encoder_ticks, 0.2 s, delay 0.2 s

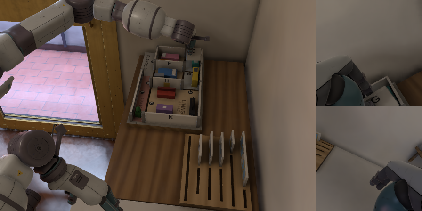R joints 124 43 -76 127 62 -98 81, 651 -74 250, 0 -1 -100, 100 -5 0, 119, tips 21 -14 152, 30 130 154, 6 130 155. L joints 143 76 -121 77 49 -90 107, 664 874 141, 3 22 -98, 22 -95 -21, 3, tips 21 -45 153, 29 -68 154, 6 -68 154. Torso joints 356. Base. Camera 947 -425 1042, -23 68 -70, 95 33 0
3454,2541,1185,3492,2753,935,2970,119,21,-14,152,30,130,154,6,130,155,3679,2916,675,2928,2601,1026,3269,3,21,-45,153,29,-68,154,6,-68,154,356,0,0,2048

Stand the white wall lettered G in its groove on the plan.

3453,2541,1185,3492,2753,935,2969,119,21,-14,152,30,130,154,6,130,155,3668,2919,679,2926,2614,1043,3269,0,24,-66,145,29,-55,149,6,-61,150,356,0,0,2048
